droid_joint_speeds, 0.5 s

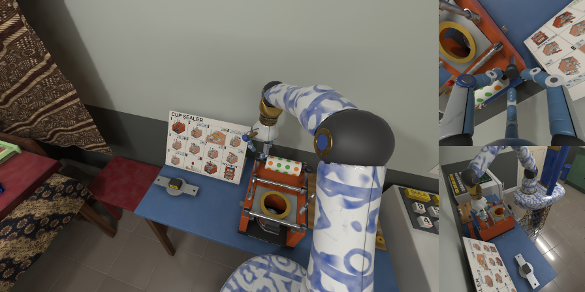R joints -13 33 10 83 -5 65 3, 545 179 1049, -1 1 -100, 93 36 -1, 37, tips 0 -27 146, 23 13 146, -23 13 146. Torso joints 580. Base. Camera 16 176 1605, 66 21 -72, 31 -95 0

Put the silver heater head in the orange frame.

[-0.07, 0.01, -0.01, -0.04, 0.01, 0.03, 0.13, 0.54, 0.000, -0.028, 0.000, 0.026, 0.015, 0.000, -0.026, 0.016, 0.001, 0.000, 0.000, 0.000, 0.000]
